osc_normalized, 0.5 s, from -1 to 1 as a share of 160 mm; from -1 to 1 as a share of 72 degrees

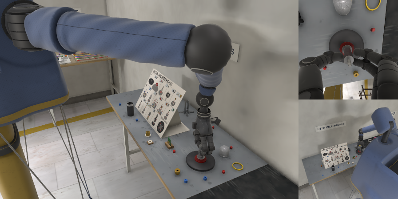R 638 -503 73, -4 -7 -100, -39 -92 8, 24, tips 0 -24 159, 15 22 160, -15 23 160. Base. Camera -54 -1106 797, 50 74 -45, 82 -57 -3

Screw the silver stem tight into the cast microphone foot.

[-0.002, -0.001, -0.004, 0.000, -0.001, 0.268, 0.78, 0.000, 0.000, 0.002, 0.000, -0.049, 0.000, 0.000, -0.040, -0.003, 0.000, 0.000, 0.000]
